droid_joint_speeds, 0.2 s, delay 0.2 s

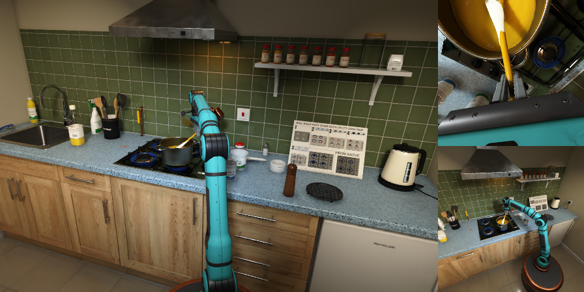R joints -49 13 70 -1 96 75, 536 547 177, 2 -1 -100, 44 90 0, 13. Base. Camera -687 -525 720, 75 56 -36, 60 -80 3

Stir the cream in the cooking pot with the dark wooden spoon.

[0.00, 0.00, 0.00, 0.00, 0.00, 0.00, 0.63, 0.000, 0.000, 0.00]
